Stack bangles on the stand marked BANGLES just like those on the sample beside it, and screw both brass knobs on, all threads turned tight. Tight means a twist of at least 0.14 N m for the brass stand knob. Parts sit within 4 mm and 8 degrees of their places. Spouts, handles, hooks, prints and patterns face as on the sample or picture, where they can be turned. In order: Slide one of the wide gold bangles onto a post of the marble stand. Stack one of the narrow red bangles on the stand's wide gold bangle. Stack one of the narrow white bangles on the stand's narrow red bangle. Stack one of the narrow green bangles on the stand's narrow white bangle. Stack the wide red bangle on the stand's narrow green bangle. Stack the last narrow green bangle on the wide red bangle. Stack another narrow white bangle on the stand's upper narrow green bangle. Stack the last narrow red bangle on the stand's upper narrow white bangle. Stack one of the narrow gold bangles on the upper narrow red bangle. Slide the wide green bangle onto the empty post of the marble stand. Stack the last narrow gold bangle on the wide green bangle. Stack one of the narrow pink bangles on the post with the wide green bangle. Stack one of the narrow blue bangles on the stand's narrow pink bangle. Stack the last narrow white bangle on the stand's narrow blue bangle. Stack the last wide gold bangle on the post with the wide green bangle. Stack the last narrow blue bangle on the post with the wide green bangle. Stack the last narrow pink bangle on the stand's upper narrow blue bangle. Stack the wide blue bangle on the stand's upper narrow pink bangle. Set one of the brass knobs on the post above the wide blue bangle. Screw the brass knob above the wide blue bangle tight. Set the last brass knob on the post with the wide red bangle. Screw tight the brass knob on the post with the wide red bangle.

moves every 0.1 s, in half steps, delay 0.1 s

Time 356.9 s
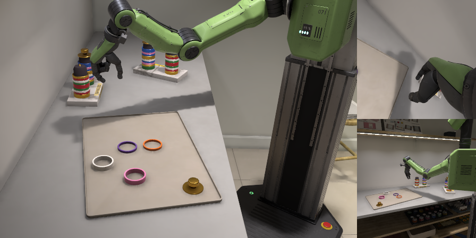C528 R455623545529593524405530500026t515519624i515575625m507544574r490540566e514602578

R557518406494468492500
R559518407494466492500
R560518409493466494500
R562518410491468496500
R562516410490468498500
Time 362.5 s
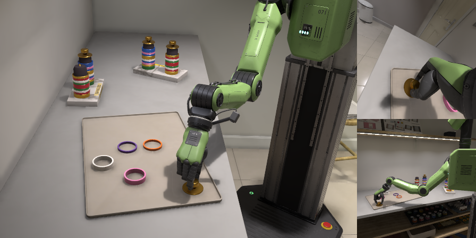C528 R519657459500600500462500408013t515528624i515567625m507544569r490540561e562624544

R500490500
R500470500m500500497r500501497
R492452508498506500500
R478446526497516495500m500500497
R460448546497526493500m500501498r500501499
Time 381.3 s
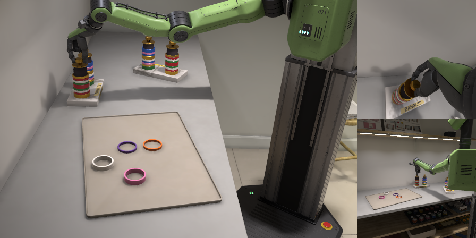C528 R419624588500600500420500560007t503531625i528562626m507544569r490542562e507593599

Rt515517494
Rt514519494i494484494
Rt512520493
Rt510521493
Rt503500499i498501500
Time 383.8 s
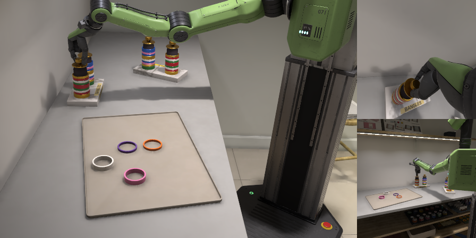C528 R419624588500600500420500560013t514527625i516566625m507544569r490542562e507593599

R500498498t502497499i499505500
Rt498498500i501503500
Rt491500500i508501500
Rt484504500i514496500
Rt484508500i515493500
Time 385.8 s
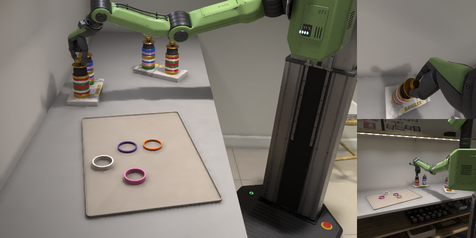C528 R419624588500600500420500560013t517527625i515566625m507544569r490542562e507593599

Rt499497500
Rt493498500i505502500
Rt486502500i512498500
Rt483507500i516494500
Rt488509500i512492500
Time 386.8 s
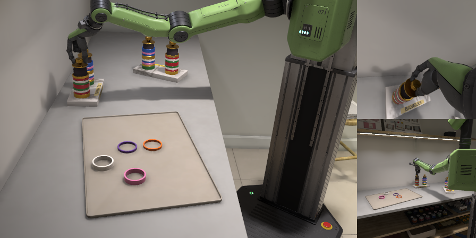C528 R419624587500600500420500560003t500534625i530560625m507544569r490542562e507593599

Ri493487495
Rt515514496i493486494
Rt514516495i493485493
Rt514517494i493485493
Rt513519494
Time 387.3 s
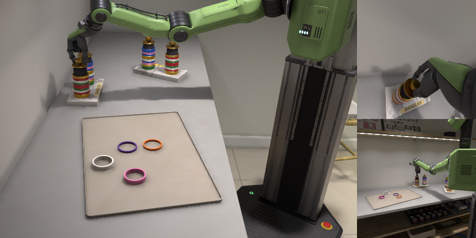C528 R419624588500600500420500560010t507529625i524564625m507544569r490542562e507593599

Rt512520493i496483494
hold
Rt504500499i498501500
Rt502497499i499504500
Rt502496499i500505500
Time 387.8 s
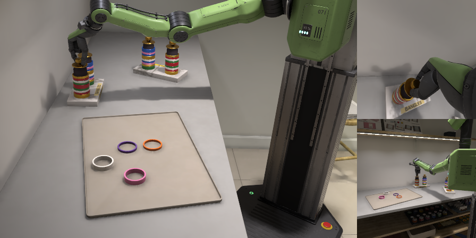C528 R419624588500600500420500560013t515527625i515566625m507544569r490542562e507593599

Rt497498500i503503500
Rt489500500i509500500
Rt484505500i515496500
Rt484508500i514493500
Rt492509500i507491499
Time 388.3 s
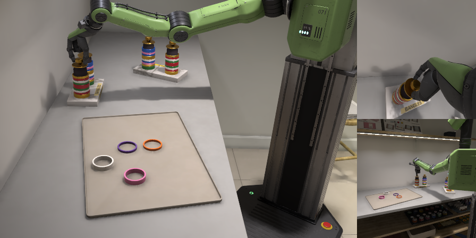C528 R419624587500600500420500560017t506525624i524569625m507544569r490542562e507593599

Rt504513500i498488498
Rt512517498i492484496
Rt514517497i492484495
Rt516511499i493487496
Rt516511498i493487495
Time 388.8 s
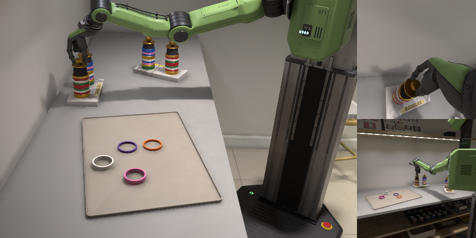C528 R419624587500600500420500560002t500535625i530560625m507544569r490542562e507593599

Rt516512497i492487494
Rt516514496i492486494
Rt515516494i492486493
Rt515518494i493485494
Ri494483494
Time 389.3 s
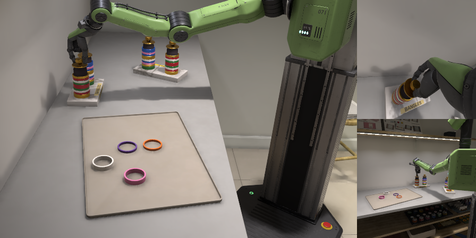C528 R419624588500600500420500560010t507529625i523564625m507544569r490542562e507593599

Rt511520493
Rt509521493i500482494
Rt502499499i499503500
Rt501496499i499505500
Rt499497500i500505500
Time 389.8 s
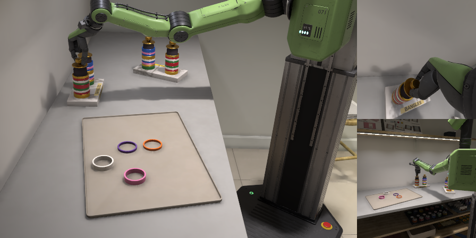C528 R419624588500600500420500560014t516527625i515567625m507544569r490542562e507593599

Rt493499500i507502500
Rt486503500i514497500
Rt483507500i516493500
Rt488509500i510492500
Rt499511499i501490498
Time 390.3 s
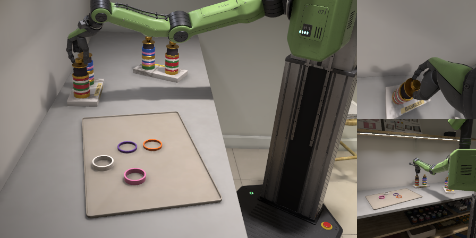C528 R419624587500600500420500560015t503527625i528568625m507544569r490542562e507593599

Rt510515498i494485496
Rt514517497i491483494
Rt516511499i493487496
Ri493487495
Rt516512498i493487495
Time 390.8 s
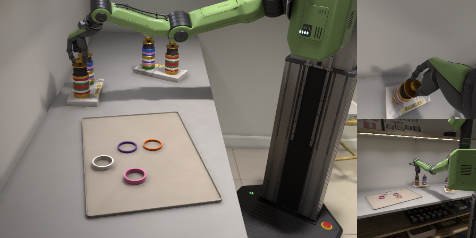C528 R419624587500600500420500560003t501534624i529560625m507544569r490542562e507593599

Rt515513496i492486494
Rt516515495i492486494
Rt515517494i492485493
Rt514519494i494484494
hold
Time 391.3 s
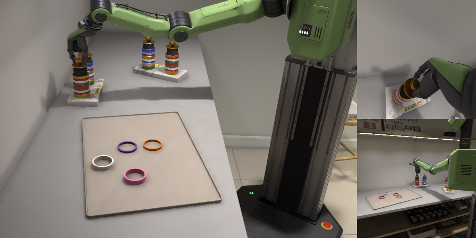C528 R419624588500600500420500560012t509528625i521565625m507544569r490542562e507593599

Rt510521493
Rt503500499i498501500
Rt503497499i498504500
Rt502497500i499505500
Rt496498500i504503500
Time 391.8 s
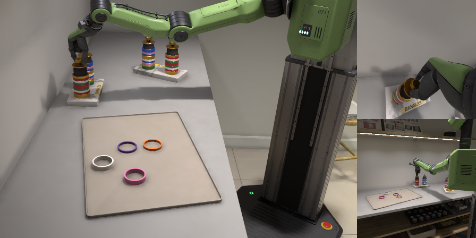C528 R419624588500600500420500560016t516525625i515568625m507544569r490542562e507593599

Rt488501500i511499500
Rt483506500i515494500
Rt485508500i513492500
Rt495510499i505491499
Rt506514499i496487497
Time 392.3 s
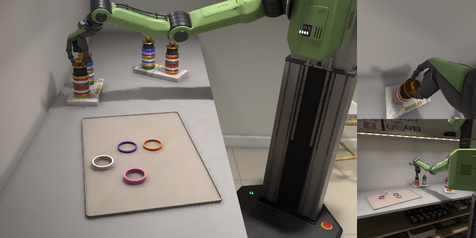C528 R419624587500600500420500560014t502527625i528567626m507544569r490542562e507593599

Rt513517498i492484495
Rt516512499
Ri493487495
Rt515512498i492487495
Rt515513496i492487494
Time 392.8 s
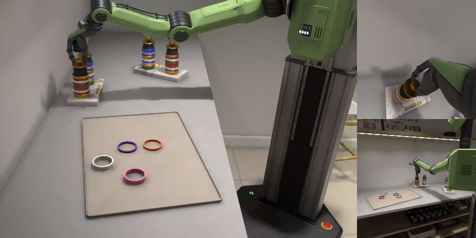C528 R419624588500600500420500560004t502533625i530561625m507544569r490542562e507593599

Rt515515495i492486494
Rt516516494i493485493
Rt515518494i494484494
Ri495483494
Rt510521493
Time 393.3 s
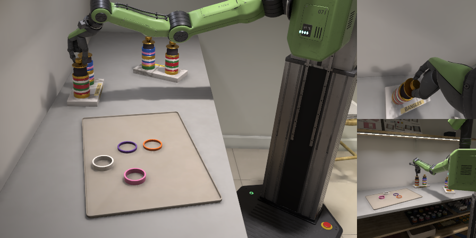C528 R419624588500600500420500560012t511528625i520565625m507544569r490542562e507593599

Rt503501499i497501500
Rt501498499i499503500
Rt501497499i499505500
Rt498498500i501503500
Rt491500500i508501500
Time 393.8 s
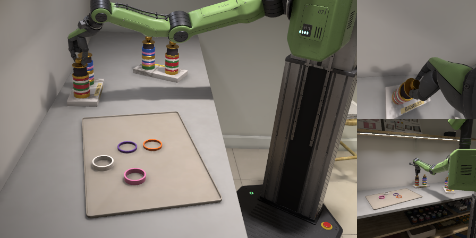C528 R419624587500600500420500560017t516525624i514569625m507544569r490542562e507593599

Rt485504500i515496500
Rt484508500i516493500
Rt491509500i509491499
Rt501512499i499489498
Rt511516498i493485496
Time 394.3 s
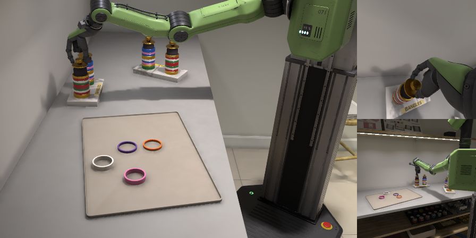C528 R419624587500600500420500560009t498530625i532564625m507544569r490542562e507593599

Rt513517497i491484494
Rt516511499i493487496
Rt516511498i493487495
Ri493487495
Rt515514496i492486494
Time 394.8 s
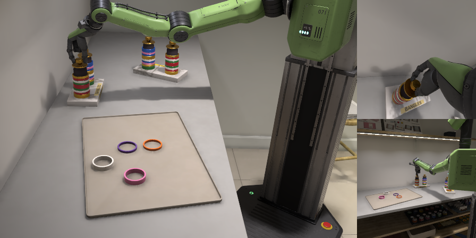C528 R419624588500600500420500560005t502533625i529561625m507544569r490542562e507593599

Rt515516495i492486494
Rt515517494i493485494
Ri495484494
Rt512520493i497482494
hold
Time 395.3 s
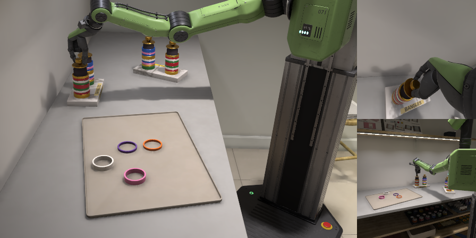C528 R419624588500600500420500560012t512528625i519566625m507544569r490542562e507593599

Rt503500499i497502500
Rt502497500i498505500
Rt500497499
Rt495498500i505502500
Rt487502500i512498500
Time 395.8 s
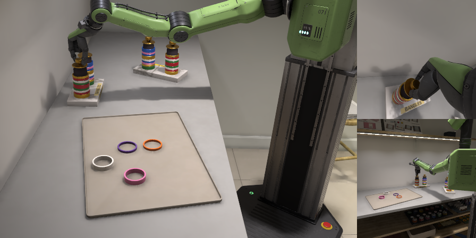C528 R419624587500600500420500559018t516525625i515570625m507544569r490542562e507593599

Rt483506500i516494500
Rt487509499i512492499
Rt497511500i503491499
Rt508514499i495487497
Rt513517498i491484495
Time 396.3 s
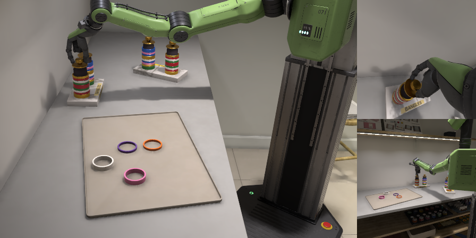C528 R419624587500600500420500560006t498532624i532562625m507544569r490542562e507593599

R500500500t516511499i493487496
Rt515511498i493487495
Rt516512498i493487495
Rt515514496i492486494
Rt515515495
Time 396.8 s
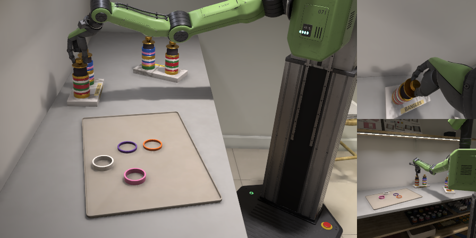C528 R419624588500600500420500560007t503531625i528562626m507544569r490542562e507593599

Rt515517494i494485493
Ri495484493
Rt512520493i495483494
Rt511521493
Rt505501499i497501500
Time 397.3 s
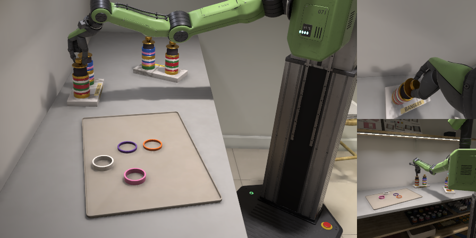C528 R419624588500600500420500560013t512527625i518566625m507544569r490542562e507593599

Rt503498499i499504500
Rt501497499i499505500
Rt497498500i503503500
Rt489500500i509500500
Rt484505500i515495500
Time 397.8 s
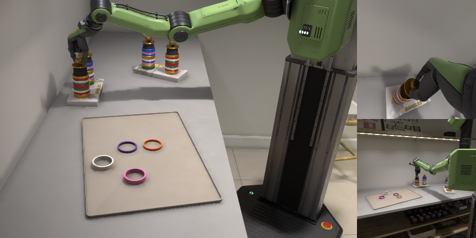C528 R419624587500600500420500559019t516524624i515571625m507544569r490542562e507593599

Rt484508500i514492500
Rt492509500i507491499
Rt504513500i498488498
Rt512517498i492484495
Rt514517497i492484494
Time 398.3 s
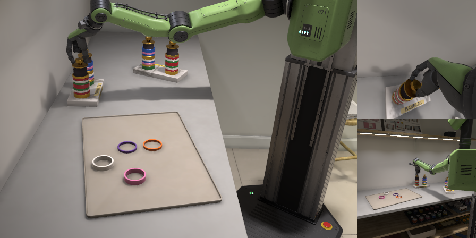C528 R419624587500600500420500560004t499534625i531561625m507544569r490542562e507593599

Rt516511498i493487495
Ri493487495
Rt516512497i492487495
Rt516514496i492487494
Rt516516495i492486494
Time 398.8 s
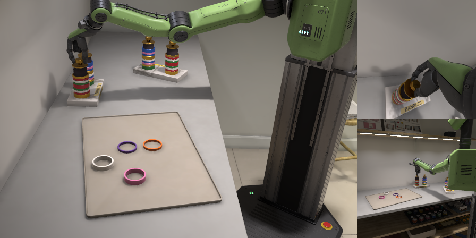C528 R419624588500600500420500560007t503531625i528561625m507544569r490542562e507593599

Rt515518494i493485494
Rt513520493i495483494
hold
Rt508521493
Rt502499499i499503500
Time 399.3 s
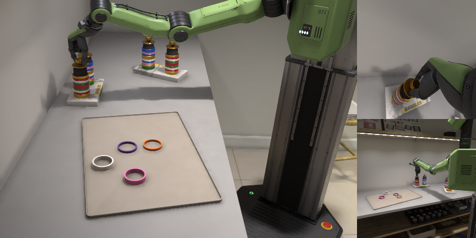C528 R419624588500600500420500560013t515527625i516566625m507544569r490542562e507593599

Rt501497499i499506500
R500500498t499497500i500505500
Rt492499500i506502500
Rt485503500i513497500
Rt483507500i515493500
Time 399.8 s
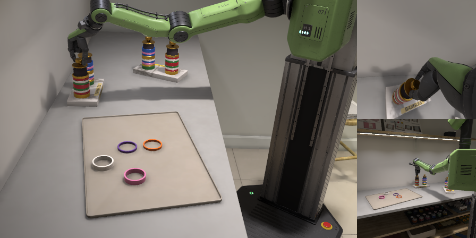C528 R419624587500600500420500559019t516524625i515571625m507544569r490542562e507593599

Rt489509500i511492500
Rt500511499i502490498
Rt510515498i494485496
Rt514517497i491483494
Rt515511499i492487496
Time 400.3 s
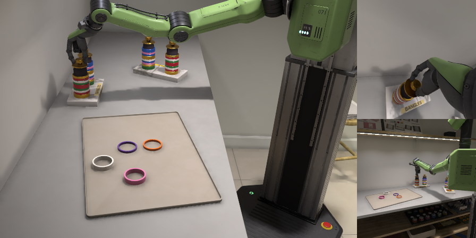C528 R419624587500600500420500560003t500534624i531560624m507544569r490542562e507593599

Rt515511499
Rt516512498i493487495
Rt515514496i492486494
Rt515516495
Rt515517494i493485494
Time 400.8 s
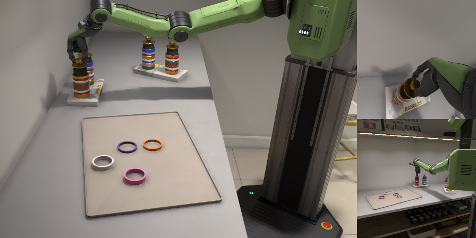C528 R419624588500600500420500560008t505530625i526563626m507544569r490542562e507593599

Rt514519493i495484493
Ri496483494
Rt510521493
Rt503500499i497502500
Rt502497500i499505500
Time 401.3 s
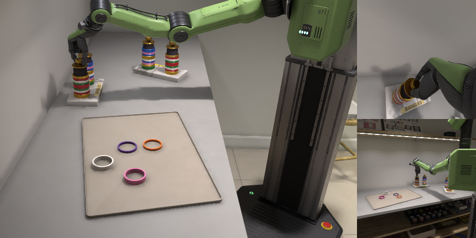C528 R419625588500600500420500560012t515528625i516565625m507544569r490542562e507593599

Rt501496500i499505500
Rt496498500i504503500
Rt488501500i511499500
Rt483506500i515495500
Rt485508500i513492500
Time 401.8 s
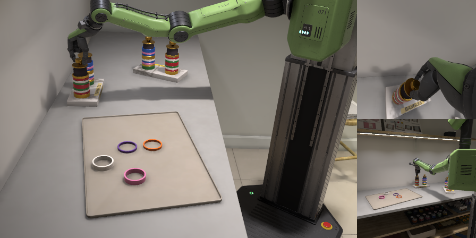C528 R419624587500600500420500560018t511524625i520570625m507544569r490542562e507593599

Rt495510499i506491499
Rt506514499i497487497
Rt513517498i492484495
Rt516511499i492487496
hold
